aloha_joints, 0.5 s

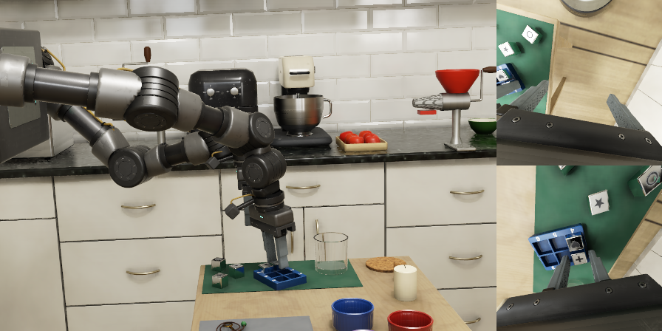R joints 83 -5 -126 37 -55 20 114, 675 -87 35, 11 6 -99, -49 87 0, 36. L joints 41 -13 -11 70 -5 -113 21, 619 84 95, 0 0 -100, 0 100 0, 110. Torso joints 785. Camera 598 -1442 496, 2 98 -18, 100 -2 -4
[0.718, -0.219, -0.192, 1.230, -0.090, -1.976, 0.371, 1.00, 1.445, -0.096, -2.192, 0.641, -0.956, 0.341, 1.982, 0.33, 0.785]

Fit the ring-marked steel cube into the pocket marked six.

[0.718, -0.219, -0.191, 1.230, -0.091, -1.976, 0.370, 1.00, 1.539, -0.043, -2.183, 0.879, -0.964, 0.297, 2.028, 0.33, 0.785]
